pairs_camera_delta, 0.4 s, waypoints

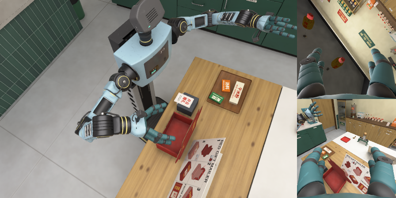R 61 87 729, 95 -1 33, 18 84 -51, 112, tips 19 -66 131, 19 66 131, -19 66 131, -19 -66 131. L 600 -299 866, 56 47 -69, 77 2 64, 112, tips 19 66 131, 19 -66 131, -19 -66 131, -19 66 131. Base. Camera 2088, -11 -48 -87

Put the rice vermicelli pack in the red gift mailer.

R: position x=+0 y=+0 z=+0 rotation rx=-0.1 ry=+0.1 rz=+0.0 | L: position x=-46 y=+127 z=+214 rotation rx=+3.1 ry=-70.0 rz=+33.6 thumb thumb_x=+0 thumb_y=+0 thumb_z=+0 index index_x=+0 index_y=+0 index_z=+0 middle middle_x=+0 middle_y=+0 middle_z=+0 ring ring_x=+0 ring_y=+0 ring_z=+0 | base forward=+0 left=+0 turn_left=+0.0
